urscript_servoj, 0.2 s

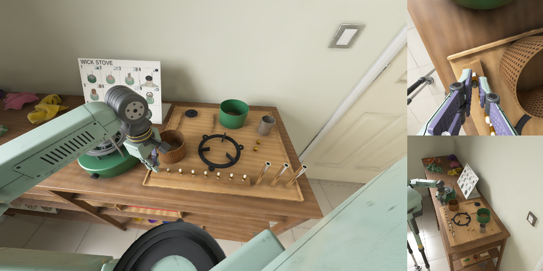R joints -67 100 70 134 69 97 71, 548 -14 80, 0 0 -100, 63 -78 0, 10. Torso joints 607. Base. Head -28 46. Camera 227 -38 507, 61 -33 -72, -47 -88 0
servoj([-1.1640, 1.7540, 1.2254, 2.3361, 1.2003, 1.6843, 1.2362])
rq_move(234)
set_torso([0.607])
set_base([0.000, 0.000, 0.0000])
set_head([-0.4881, 0.8035])

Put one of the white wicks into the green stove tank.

servoj([-1.1500, 1.7969, 1.1642, 2.2443, 1.1374, 1.7323, 1.2540])
rq_move(242)
set_base([0.000, 0.000, -0.0001])
